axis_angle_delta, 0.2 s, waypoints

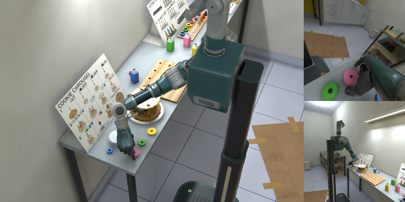R 359 127 23, -19 -10 -98, -46 89 -1, 49, tips 15 3 125, 15 91 125, 6 44 74, -10 40 66, -21 39 59. Base. Camera -202 1114 1530, 29 -63 -72, -92 -40 -2

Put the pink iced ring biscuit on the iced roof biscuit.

position: 0.0 0.0 -1.1; rotation: 0.01 -0.29 -0.96 0.6; gripper: 4.9; thumb: 0.0 0.0 0.0; index: 0.0 0.0 0.0; ring: 0.0 0.0 0.0; little: 0.0 0.0 0.0
base: 0.0 0.0 0.0
